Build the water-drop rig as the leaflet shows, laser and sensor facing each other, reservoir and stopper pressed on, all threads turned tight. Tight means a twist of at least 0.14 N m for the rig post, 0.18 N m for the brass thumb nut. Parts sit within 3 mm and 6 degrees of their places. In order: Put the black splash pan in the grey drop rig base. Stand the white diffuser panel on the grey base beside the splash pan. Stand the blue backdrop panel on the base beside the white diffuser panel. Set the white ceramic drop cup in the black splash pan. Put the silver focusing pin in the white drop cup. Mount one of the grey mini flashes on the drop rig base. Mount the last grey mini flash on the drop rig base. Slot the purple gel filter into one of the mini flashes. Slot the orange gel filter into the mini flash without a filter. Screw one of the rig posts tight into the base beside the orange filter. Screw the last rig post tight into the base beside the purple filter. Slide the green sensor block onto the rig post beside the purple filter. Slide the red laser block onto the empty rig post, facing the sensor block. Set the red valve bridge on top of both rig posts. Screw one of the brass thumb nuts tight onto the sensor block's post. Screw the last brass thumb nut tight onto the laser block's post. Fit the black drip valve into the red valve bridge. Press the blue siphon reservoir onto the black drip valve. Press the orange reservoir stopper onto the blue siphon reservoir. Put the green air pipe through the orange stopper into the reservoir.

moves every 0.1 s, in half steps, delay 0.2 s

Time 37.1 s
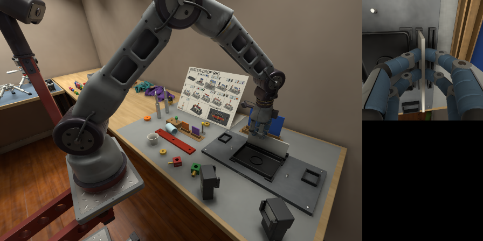C530 R579603397508599509569488572000t518493645i518508645m482507645r482493645e500484373

R500498500t500502499i500497499m500497499r500503499
Rt500499500i500500501m500501500r500499500
Ri500501500
R502500501502500501500t500500499
Rt500500499i500500499m500500499r500500499
Rt500496499i500503499m500503499r500497499
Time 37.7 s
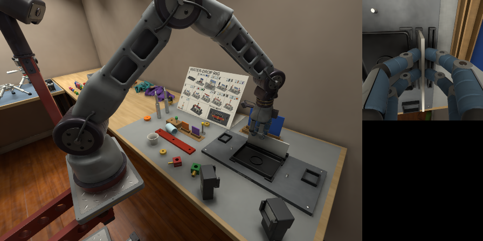C530 R579603397508599509569488572003t518491646i518510646m482509646r482490646e500484373

Rt500493500i500506500m500507500r500494500
Rt500493501i500507500m500507501r500493501
Rt500496501i500504501r500496501
R500496500m500502501r500498501
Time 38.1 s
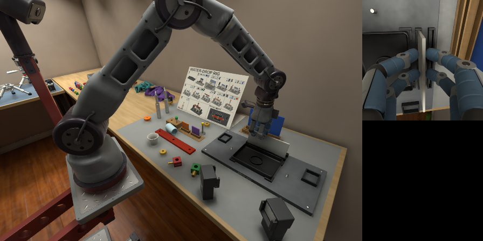C530 R579603397508599509569488572014t518485646i518514646m482514646r482486646e500484373

R500474500
R502448505t500501500i500499500m500499500r500501500
R512432535496500503500t500502500i500496499m500496499r500504499
R524432568496500504500t500509497i500486495m500486495r500514495
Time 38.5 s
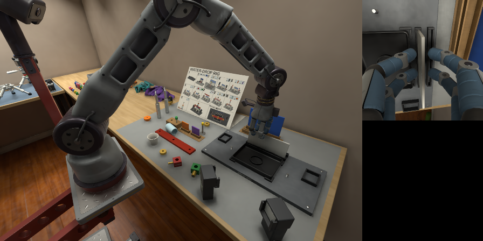C530 R580598398508599509569488572016t518484646i518516647m482516647r482484647e498482373

R534446598495502506500t500501500i500498500m500498500r500502500
R541460610492502507500t500499501i500503501m500503501r500497501
R544476618492502507500
R542486613492502507500
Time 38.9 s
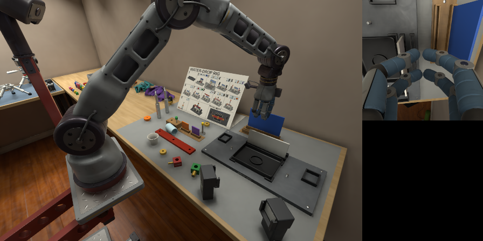C530 R586586416504600505570494572008t518487646i518511645m482511645r482489645e501488382

R531506585
R521524553498500504500
R511518523
R504510509500500500500
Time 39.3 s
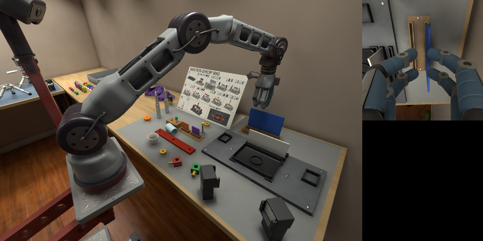C530 R593586434500600500570500571013t518485647i518515646m482515646r482485646e509504394

hold
R500502500
hold
hold
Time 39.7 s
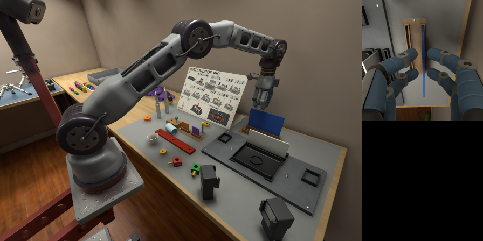C530 R593588435500600500570500571013t518485647i518515646m482515646r482485646e510506394

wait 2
R500516504
R499532506
R497540505
R499532502t500502500i500499500m500499500r500501500
R500524500t500505500i500496500m500496500r500504500
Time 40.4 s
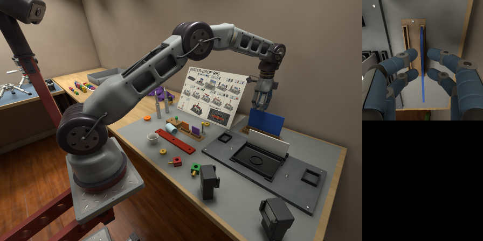C530 R593593436500600500570500571013t518485647i518515646m482515646r482485646e510508395

R500514500t500505500
Rt500505500i500496500m500495500r500504500
R500502500t500505500i500495500m500495500r500504500
Rt500505500m500495500r500504500
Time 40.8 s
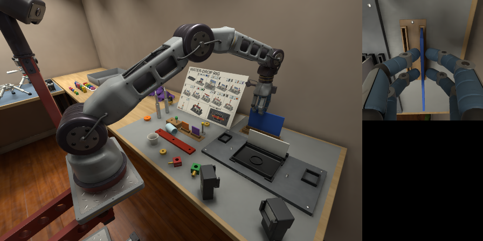C530 R593596436500600500570500571005t518490647i518511646m482511646r482488646e511509395

Rt500500499i500500501m500498500r500504500
Rt500500499i500501500m500500499r500505500
Rt500509496i500489495m500490495r500508496
Rt500521490i500472484m500472485r500525486
Rt500530481i500459471m500459471r500538471
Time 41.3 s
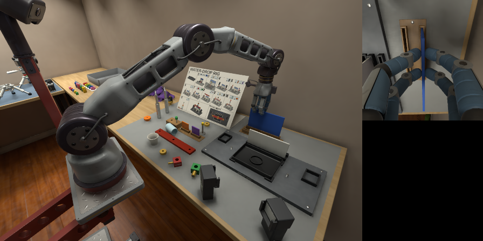C530 R593596436500600500570500571002t518492646i518510647m482510647r482492647e511509395

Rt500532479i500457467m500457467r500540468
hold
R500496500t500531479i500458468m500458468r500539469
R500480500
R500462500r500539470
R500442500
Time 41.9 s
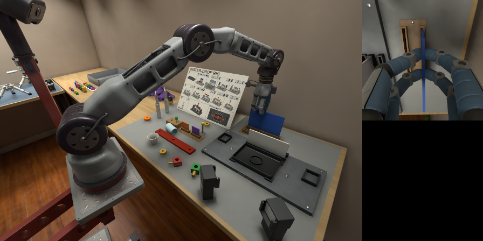C530 R593596436500600500570500571000t519495646i518508646m482508646r482494645e510508395

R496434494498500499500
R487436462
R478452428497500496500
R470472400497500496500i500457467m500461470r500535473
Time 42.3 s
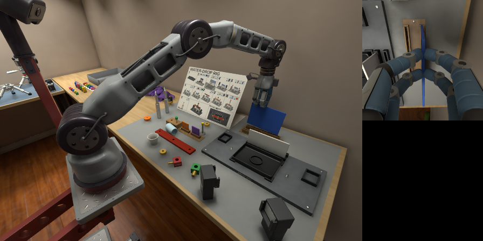C530 R593584435500600500570500571000t519495646i518509646m482507645r482495645e508502393

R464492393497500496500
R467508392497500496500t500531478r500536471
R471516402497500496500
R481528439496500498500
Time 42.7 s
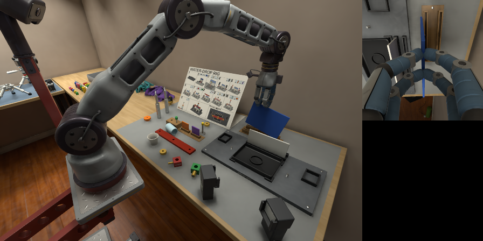C530 R586580414503600499570499571000t519495646i518509646m482506645r482496644e499486381

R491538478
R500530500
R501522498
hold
